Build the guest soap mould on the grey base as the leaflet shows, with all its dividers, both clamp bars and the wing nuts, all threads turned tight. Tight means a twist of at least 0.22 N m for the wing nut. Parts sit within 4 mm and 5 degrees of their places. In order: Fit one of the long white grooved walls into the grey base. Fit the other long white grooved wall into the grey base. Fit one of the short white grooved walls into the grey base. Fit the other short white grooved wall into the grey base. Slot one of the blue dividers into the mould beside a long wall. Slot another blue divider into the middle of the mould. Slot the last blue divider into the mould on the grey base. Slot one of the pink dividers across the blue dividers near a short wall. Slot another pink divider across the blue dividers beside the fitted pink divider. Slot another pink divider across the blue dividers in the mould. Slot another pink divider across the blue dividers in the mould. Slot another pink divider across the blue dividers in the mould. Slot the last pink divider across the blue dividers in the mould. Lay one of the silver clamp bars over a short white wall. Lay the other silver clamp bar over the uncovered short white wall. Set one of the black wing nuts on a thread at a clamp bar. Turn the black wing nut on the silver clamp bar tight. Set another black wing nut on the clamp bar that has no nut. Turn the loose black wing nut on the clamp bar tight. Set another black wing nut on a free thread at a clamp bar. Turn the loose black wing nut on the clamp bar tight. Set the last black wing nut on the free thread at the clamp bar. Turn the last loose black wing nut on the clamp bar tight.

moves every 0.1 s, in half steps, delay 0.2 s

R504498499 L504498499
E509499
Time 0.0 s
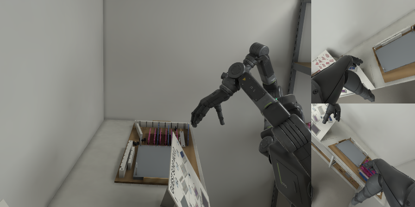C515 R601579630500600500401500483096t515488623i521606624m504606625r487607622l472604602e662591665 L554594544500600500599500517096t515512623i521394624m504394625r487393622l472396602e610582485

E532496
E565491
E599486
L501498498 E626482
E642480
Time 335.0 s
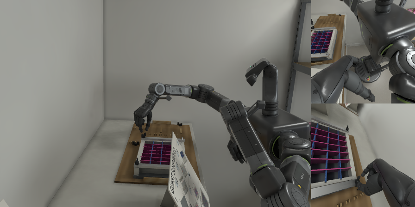C515 R489635636500600500439500421011t515529624i515565625m506544574r490540566l478539560e571597687 L590614505555581481512470405096t515512623i521394624m504394625r487393622l472396602e588614433

R501498498500384500500
R501498498500382500500e411486416
R504498499500388500500
R504508499502424499500
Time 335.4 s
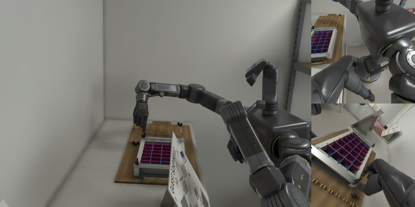C515 R489635636500600500511500401011t515529624i515565625m506544574r490540566l478539560e556595677 L590614505555581481512470405096t515512623i521394624m504394625r487393622l472396602e588614433

R504522499502464499500
R502528501
R502522501502502499500
R502512501502526499500
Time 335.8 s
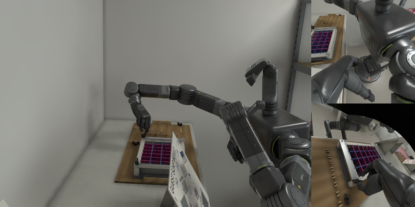C515 R489638635500600499561500421011t515529624i515565625m506544574r490540566l478539560e545595666 L590614504555581481512470405096t515512623i521394624m504394625r487393622l472396602e588614433

R502504499500554500500
R502498501501574502500e553500558
R504496501501574502500
R504496499500552500500
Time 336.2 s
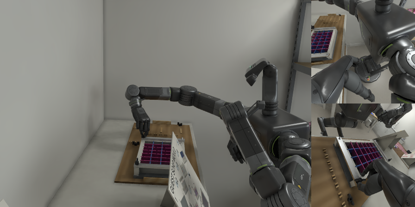C515 R489641635500600500547500412011t515529624i515565625m506544574r490540566l478539560e548597670 L589614504555581481512470405096t515512623i521394624m504394625r487393622l472396602e588614433

hold
hold
hold
hold
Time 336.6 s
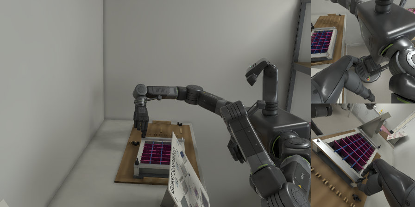C515 R489641636500600500513500401011t515528624i515565625m506544574r490540566l478539560e556597677 L590614505555581481512470405096t515512623i521394624m504394625r487393622l472396602e588614433

hold
hold
R503496497
hold
hold
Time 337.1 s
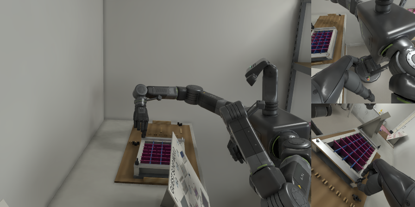C515 R489641636500600500514500401011t515528624i515565625m506544574r490540566l478539560e556597677 L590614505555581481512470405096t515512623i521394624m504394625r487393622l472396602e588614433

Rt500501501
hold
Rt500502500
R502496499500514500500
R502496499500540500500
